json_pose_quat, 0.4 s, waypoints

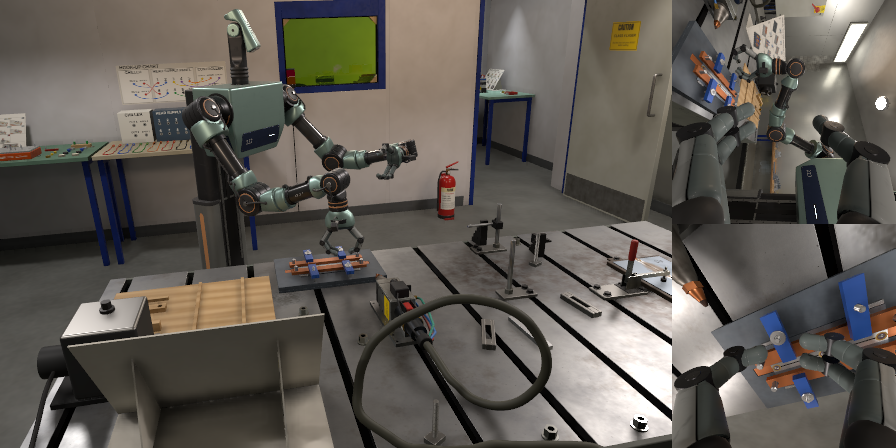R 579 -217 90, 7 2 -100, -95 -31 -7, 31, tips 0 -25 130, 12 23 131, -12 23 131. L 551 149 292, -6 -100 -4, -7 -3 100, 64, tips 0 41 146, 12 -40 147, -12 -40 147. Base. Camera 1250 -1475 707, -45 82 -34, 88 47 -4
{"right": {"position": [0.579, -0.217, 0.090], "rotation": [0.027, -0.810, 0.586, -0.022], "gripper": 0.031, "thumb": [0.000, -0.025, 0.130], "index": [0.012, 0.023, 0.131], "middle": [-0.012, 0.023, 0.131]}, "left": {"position": [0.551, 0.149, 0.292], "rotation": [0.695, 0.718, -0.046, 0.001], "gripper": 0.064, "thumb": [0.000, 0.041, 0.146], "index": [0.012, -0.040, 0.147], "middle": [-0.012, -0.040, 0.147]}, "base": [0.000, 0.000, 0.000]}

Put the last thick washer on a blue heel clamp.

{"right": {"position": [0.573, -0.221, 0.092], "rotation": [0.031, -0.810, 0.586, -0.023], "gripper": 0.032, "middle": [-0.012, 0.024, 0.131]}, "left": {"position": [0.544, 0.143, 0.296], "rotation": [0.693, 0.720, -0.049, 0.003], "thumb": [0.000, 0.041, 0.145]}, "base": [-0.072, -0.036, -0.118]}
